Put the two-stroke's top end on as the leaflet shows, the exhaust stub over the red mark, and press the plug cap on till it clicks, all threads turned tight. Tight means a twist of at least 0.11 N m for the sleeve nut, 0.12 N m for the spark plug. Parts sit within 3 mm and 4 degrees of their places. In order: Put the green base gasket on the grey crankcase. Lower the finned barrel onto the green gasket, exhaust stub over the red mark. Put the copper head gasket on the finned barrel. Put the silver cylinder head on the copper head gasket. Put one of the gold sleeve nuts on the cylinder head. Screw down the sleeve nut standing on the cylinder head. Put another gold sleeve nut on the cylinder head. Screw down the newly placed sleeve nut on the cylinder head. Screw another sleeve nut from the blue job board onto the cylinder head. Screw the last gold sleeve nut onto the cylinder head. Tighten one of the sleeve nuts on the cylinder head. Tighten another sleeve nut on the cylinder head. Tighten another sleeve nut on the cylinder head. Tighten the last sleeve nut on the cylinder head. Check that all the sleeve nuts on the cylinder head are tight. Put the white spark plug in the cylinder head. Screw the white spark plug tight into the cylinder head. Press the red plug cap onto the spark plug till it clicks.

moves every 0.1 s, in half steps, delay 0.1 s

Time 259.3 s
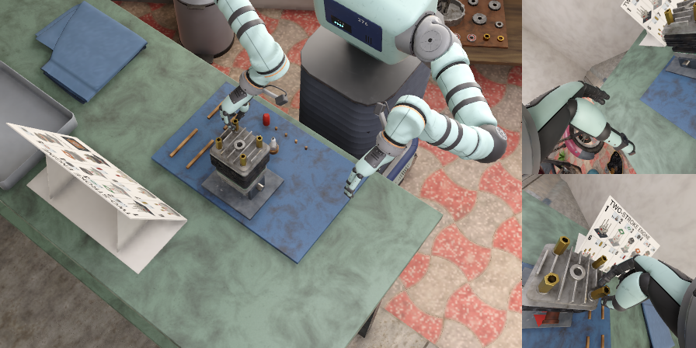C561 R476871492499600499407499463000t503530604i523546605m505538557e469819570 L551862445500600500575500566081t513507604i517414605m503414605e625863471

Rt509507499i495492498
Rt509506499i496493497
hold
Rt508508498i497492496
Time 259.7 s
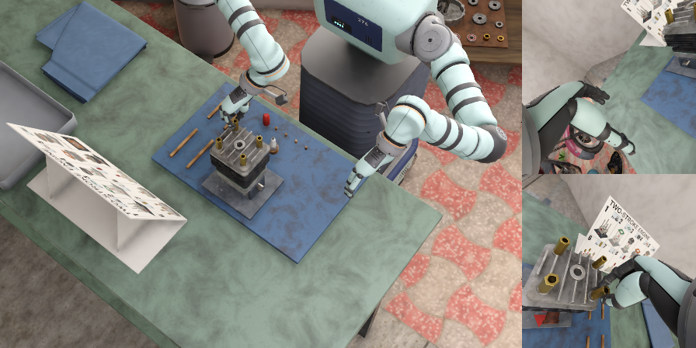C561 R476871492499600499407499463000t506530604i519546606m505538558e469819570 L551862445500600500575500566081t513507604i517414605m503414605e625863471

Rt508509497i497491496
Rt508510497m500500501
Rt508510496i498490496
Rt507511496
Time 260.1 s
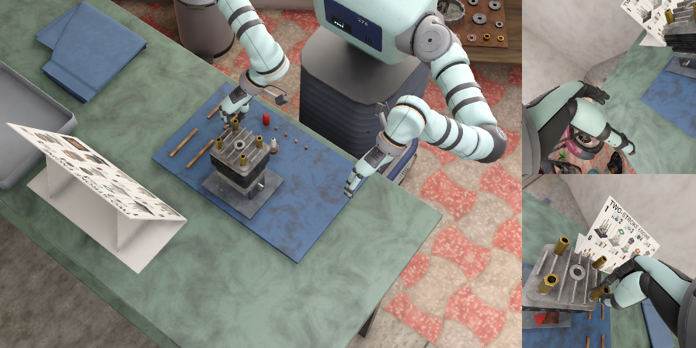C561 R476871492499600499407499463002t509528604i516548606m505538558e469819570 L550862445500600500575500566081t513507604i517414605m503414605e625863471

hold
Rt502502499i499498499
Rt501499499i499500499
Rt501497499i499502499
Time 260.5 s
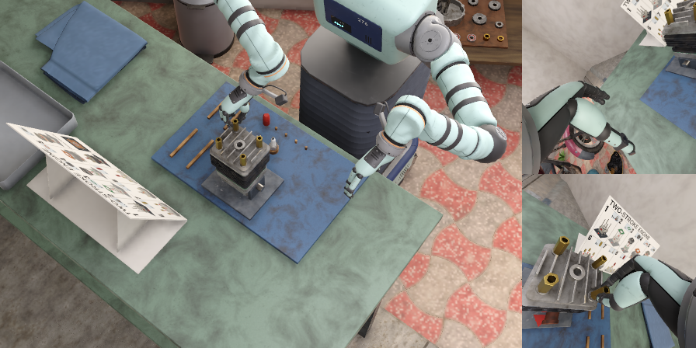C561 R476871492499600499407499463004t512527604i513550606m505538559e469819570 L550862445500600500575500566081t513507604i517414605m503414605e625863471

Rt500498499i501501499
Rt496500500i505500500
Rt492503500i508497500
Rt491505500i509495500
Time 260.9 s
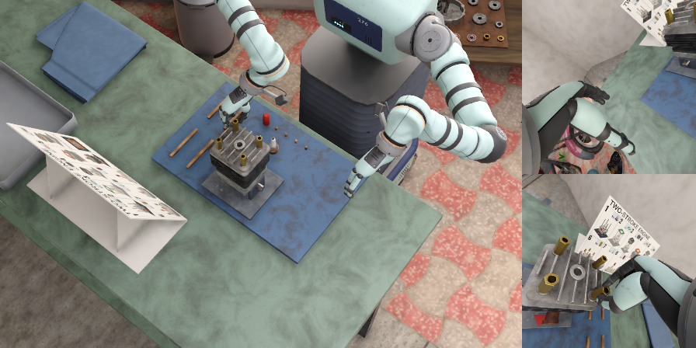C561 R476871492499600499407499463007t512525603i515551605m505538559e469819570 L550862445500600500575500566081t513507604i517414605m503414605e625863471

Rt495506500i505494499
Rt501507499i500493498
Rt506509499i495491498
Rt508510498i495490497
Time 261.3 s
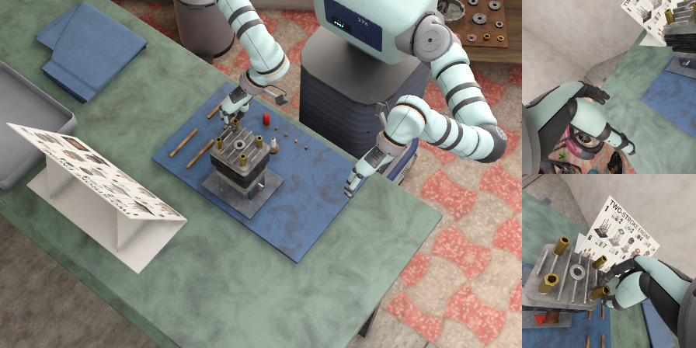C561 R476871492499600499407499463000t504530603i523546605m505538559e469819570 L551862445500600500575500566081t513507604i517414605m503414605e625863471

Rt509507499i496492498
Ri497492497
Rt509508498
Ri496491496
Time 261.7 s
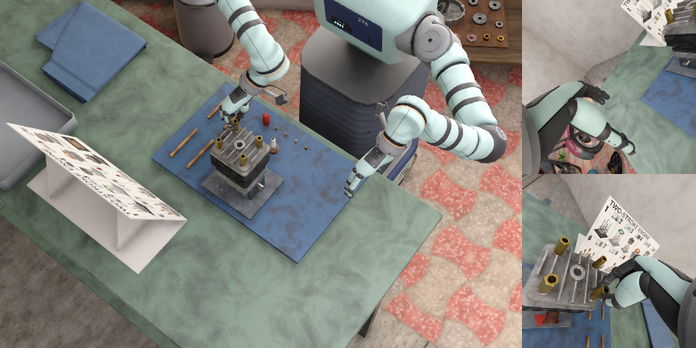C561 R476871492499600499407499463000t506529604i520546606m505538559e469819570 L551862445500600500575500566081t513507604i517414605m503414605e625863471

Rt508509497
Rt508510496
Rt507511496i499490496
hold
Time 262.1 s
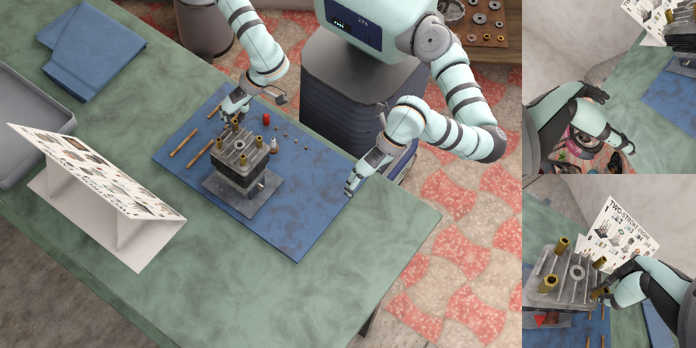C561 R476871492499600499407499463003t510527604i516548606m505538559e469819570 L550862445500600500575500566081t513507604i517414605m503414605e625863471

hold
Rt502501499i499499499
Rt501497499i498502499
Ri499502499
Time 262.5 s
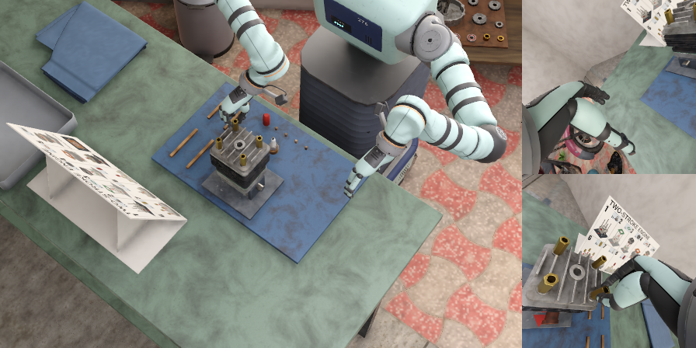C561 R476871492499600499407499463004t512527604i514549606m505538559e469819570 L550862445500600500575500566081t513507604i517414605m503414605e625863471

Rt497499499i503501499
R500498504t493501500i507498500
Rt491504500i509496500
Rt493506500i507494499
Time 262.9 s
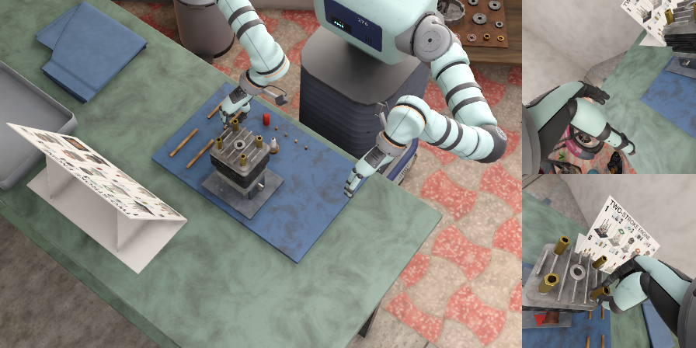C561 R476872492499600499407499463006t508525603i518551605m505538559e469819570 L550862445500600500575500566081t513507604i517414605m503414605e625863471

Rt498507500i502493499
Rt504509499i497492498
Rt508510498i495490497
Rt509507499i495492498
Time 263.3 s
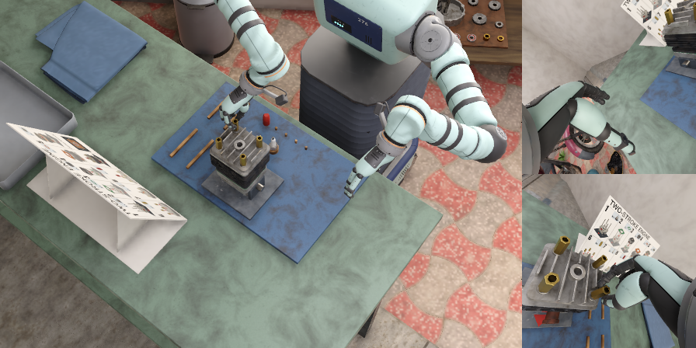C561 R476872492499600499407499463000t504531604i522545605m505538559e469819570 L551862445500600500575500566081t513507604i517414605m503414605e625863471

hold
Rt509507498
Ri497492496
Rt508509497i497491495
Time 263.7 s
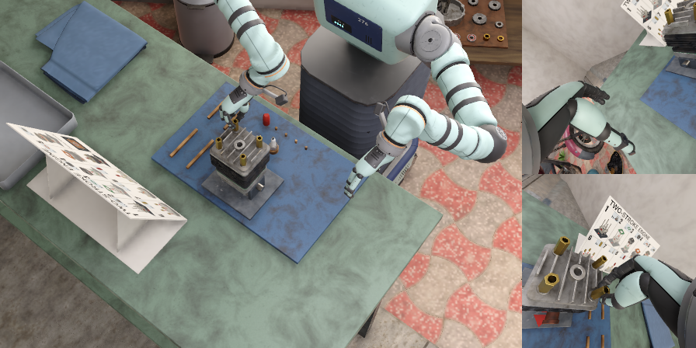C561 R476871492499600499407499463001t507529604i519547606m505538559e469819570 L551862445500600500575500566081t513507604i517414605m503414605e625863471

Ri497491495
Rt507511496
Rt507511496i498489496
hold
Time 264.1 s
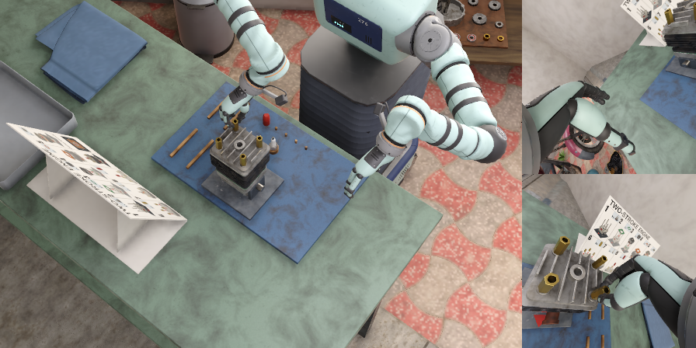C561 R476872492499600499407499463003t510528604i516548605m505538559e469819570 L550862445500600500575500566081t513507604i517414605m503414605e625863471

Rt503501499i498498499
Rt501498499i499501499
Rt501497499i500502499
Rt498499499i502501499
